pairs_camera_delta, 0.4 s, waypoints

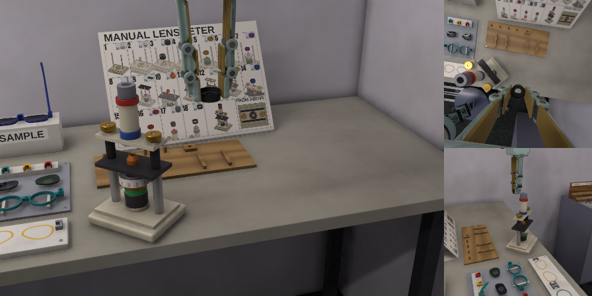R -22 -112 917, 3 90 43, 96 -15 25, 39. Base. Camera 547, -1 -91 -42

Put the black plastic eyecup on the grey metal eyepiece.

position x=-89 y=-35 z=-32 rotation rx=-0.5 ry=-0.9 rz=+0.4 grip=-10 | base forward=+0 left=+0 turn_left=+0.0
